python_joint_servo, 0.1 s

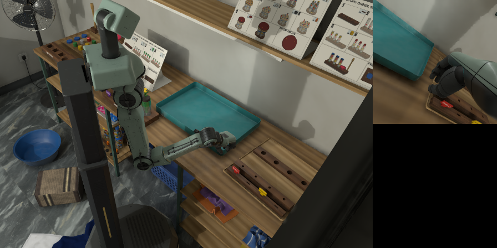R joints 20 0 124 27 -87 -32, 537 -45 116, 12 5 -99, 93 34 14, 16, tips 19 38 149, 31 74 150, 8 74 150, -13 48 80. Torso joints 661. Base. Camera -116 -1086 1400, 28 68 -68, 93 -36 3
arm.servo_j([0.349, -0.003, 2.164, 0.477, -1.520, -0.561])
arm.gripper.move(0.016)
arm.move_thumb(0.019, 0.038, 0.149)
arm.move_index(0.031, 0.074, 0.150)
arm.move_middle(0.008, 0.074, 0.150)
arm.move_ring(-0.013, 0.048, 0.080)
torso.move(0.661)
base.move(0.000, 0.000, 0.000)

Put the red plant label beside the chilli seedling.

arm.servo_j([0.454, 0.070, 2.064, 0.517, -1.544, -0.651])
